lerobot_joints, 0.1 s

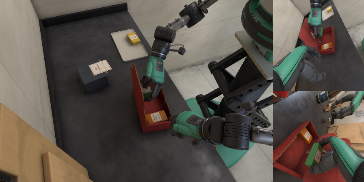R joints 45 14 -49 97 42 -63 -50, 523 81 107, 53 2 -85, -5 100 -1, 79, tips 15 -1 125, 24 93 126, 7 94 126, -10 42 56, -22 42 51. L joints 32 86 -32 111 108 -55 -43, 437 311 157, 0 0 -100, -53 85 0, 55, tips 15 -12 125, 24 -82 125, 7 -82 125, -10 -40 66, -21 -39 59. Torso joints 249. Base. Camera 632 571 743, -9 -61 -79, -99 15 0
{"right_j1.pos": 44.7, "right_j2.pos": 14.3, "right_j3.pos": -49.5, "right_j4.pos": 97.0, "right_j5.pos": 41.8, "right_j6.pos": -63.0, "right_j7.pos": -49.8, "right_grip.pos": 83, "right_thumb_x.pos": 15.1, "right_thumb_y.pos": -0.8, "right_thumb_z.pos": 125.1, "right_index_x.pos": 24.0, "right_index_y.pos": 93.3, "right_index_z.pos": 125.8, "right_middle_x.pos": 6.8, "right_middle_y.pos": 93.8, "right_middle_z.pos": 125.5, "right_ring_x.pos": -10.1, "right_ring_y.pos": 42.1, "right_ring_z.pos": 56.2, "right_little_x.pos": -21.8, "right_little_y.pos": 41.6, "right_little_z.pos": 51.0, "left_j1.pos": 31.8, "left_j2.pos": 85.9, "left_j3.pos": -32.1, "left_j4.pos": 111.3, "left_j5.pos": 108.4, "left_j6.pos": -55.1, "left_j7.pos": -43.2, "left_grip.pos": 57, "left_thumb_x.pos": 14.7, "left_thumb_y.pos": -12.0, "left_thumb_z.pos": 124.6, "left_index_x.pos": 24.0, "left_index_y.pos": -81.8, "left_index_z.pos": 125.2, "left_middle_x.pos": 6.6, "left_middle_y.pos": -81.9, "left_middle_z.pos": 125.2, "left_ring_x.pos": -9.8, "left_ring_y.pos": -40.4, "left_ring_z.pos": 65.9, "left_little_x.pos": -21.1, "left_little_y.pos": -39.2, "left_little_z.pos": 59.2, "t1.pos": 248.5, "forward.pos": 0.0, "left.pos": 0.0, "turn_left.pos": 0.0}

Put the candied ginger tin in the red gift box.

{"right_j1.pos": 43.8, "right_j2.pos": 14.4, "right_j3.pos": -49.9, "right_j4.pos": 96.0, "right_j5.pos": 41.5, "right_j6.pos": -61.3, "right_j7.pos": -50.6, "right_grip.pos": 68, "right_thumb_x.pos": 15.0, "right_thumb_y.pos": 16.3, "right_thumb_z.pos": 126.4, "right_index_x.pos": 23.4, "right_index_y.pos": 83.8, "right_index_z.pos": 126.7, "right_middle_x.pos": 6.6, "right_middle_y.pos": 85.1, "right_middle_z.pos": 125.3, "right_ring_x.pos": -10.5, "right_ring_y.pos": 41.6, "right_ring_z.pos": 56.8, "right_little_x.pos": -21.4, "right_little_y.pos": 41.6, "right_little_z.pos": 50.9, "left_j1.pos": 31.8, "left_j2.pos": 85.9, "left_j3.pos": -32.1, "left_j4.pos": 111.3, "left_j5.pos": 108.4, "left_j6.pos": -55.1, "left_j7.pos": -43.2, "left_grip.pos": 57, "left_thumb_x.pos": 14.8, "left_thumb_y.pos": -12.6, "left_thumb_z.pos": 124.6, "left_index_x.pos": 24.0, "left_index_y.pos": -82.0, "left_index_z.pos": 125.2, "left_middle_x.pos": 6.6, "left_middle_y.pos": -82.0, "left_middle_z.pos": 125.2, "left_ring_x.pos": -9.8, "left_ring_y.pos": -40.4, "left_ring_z.pos": 66.0, "left_little_x.pos": -21.7, "left_little_y.pos": -39.5, "left_little_z.pos": 59.1, "t1.pos": 248.5, "forward.pos": -0.1, "left.pos": 0.1, "turn_left.pos": 0.0}
